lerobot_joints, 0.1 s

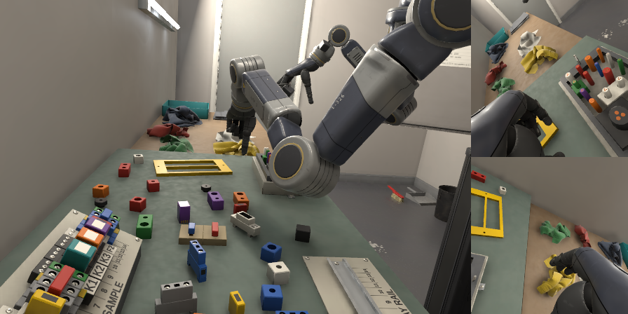R joints 92 52 -60 122 60 -95 7, 382 -370 1075, 0 0 -100, 100 0 0, 96, tips 15 -12 123, 21 106 124, 4 106 125, -13 107 122, -28 104 102. L joints -1 36 -40 88 39 -80 -22, 451 -90 953, 1 -1 -100, -34 94 -1, 26, tips 15 -18 124, 15 -75 125, 6 -44 74, -10 -40 66, -21 -39 59. Torso joints 649. Base. Camera 183 762 1179, 31 -91 -28, -94 -34 8
{"right_j1.pos": 92.4, "right_j2.pos": 52.4, "right_j3.pos": -59.8, "right_j4.pos": 122.1, "right_j5.pos": 60.0, "right_j6.pos": -94.8, "right_j7.pos": 7.5, "right_grip.pos": 100, "right_thumb_x.pos": 15.0, "right_thumb_y.pos": -12.0, "right_thumb_z.pos": 123.1, "right_index_x.pos": 21.1, "right_index_y.pos": 105.6, "right_index_z.pos": 124.2, "right_middle_x.pos": 4.0, "right_middle_y.pos": 106.3, "right_middle_z.pos": 125.3, "right_ring_x.pos": -12.5, "right_ring_y.pos": 106.7, "right_ring_z.pos": 121.6, "right_little_x.pos": -28.1, "right_little_y.pos": 104.4, "right_little_z.pos": 102.2, "left_j1.pos": -1.0, "left_j2.pos": 35.9, "left_j3.pos": -39.8, "left_j4.pos": 87.8, "left_j5.pos": 38.9, "left_j6.pos": -80.1, "left_j7.pos": -22.5, "left_grip.pos": 27, "left_thumb_x.pos": 14.6, "left_thumb_y.pos": -18.4, "left_thumb_z.pos": 123.8, "left_index_x.pos": 15.0, "left_index_y.pos": -75.5, "left_index_z.pos": 125.3, "left_middle_x.pos": 6.3, "left_middle_y.pos": -43.6, "left_middle_z.pos": 74.4, "left_ring_x.pos": -10.2, "left_ring_y.pos": -40.3, "left_ring_z.pos": 65.8, "left_little_x.pos": -21.3, "left_little_y.pos": -39.5, "left_little_z.pos": 59.0, "t1.pos": 648.9, "forward.pos": 0.0, "left.pos": 0.0, "turn_left.pos": 0.0}

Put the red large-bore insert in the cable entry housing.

{"right_j1.pos": 92.5, "right_j2.pos": 52.4, "right_j3.pos": -59.8, "right_j4.pos": 122.0, "right_j5.pos": 60.0, "right_j6.pos": -94.8, "right_j7.pos": 7.4, "right_grip.pos": 100, "right_thumb_x.pos": 14.9, "right_thumb_y.pos": -12.0, "right_thumb_z.pos": 123.1, "right_index_x.pos": 21.1, "right_index_y.pos": 105.6, "right_index_z.pos": 124.3, "right_middle_x.pos": 3.9, "right_middle_y.pos": 106.3, "right_middle_z.pos": 125.3, "right_ring_x.pos": -12.6, "right_ring_y.pos": 106.7, "right_ring_z.pos": 121.6, "right_little_x.pos": -28.2, "right_little_y.pos": 104.3, "right_little_z.pos": 102.2, "left_j1.pos": 5.6, "left_j2.pos": 35.6, "left_j3.pos": -37.8, "left_j4.pos": 86.0, "left_j5.pos": 43.8, "left_j6.pos": -82.8, "left_j7.pos": -32.7, "left_grip.pos": 27, "left_thumb_x.pos": 14.7, "left_thumb_y.pos": -18.1, "left_thumb_z.pos": 123.8, "left_index_x.pos": 15.0, "left_index_y.pos": -75.5, "left_index_z.pos": 125.2, "left_middle_x.pos": 6.3, "left_middle_y.pos": -43.7, "left_middle_z.pos": 74.4, "left_ring_x.pos": -10.2, "left_ring_y.pos": -40.3, "left_ring_z.pos": 65.8, "left_little_x.pos": -21.0, "left_little_y.pos": -39.5, "left_little_z.pos": 59.1, "t1.pos": 648.9, "forward.pos": -0.2, "left.pos": -0.2, "turn_left.pos": 0.0}
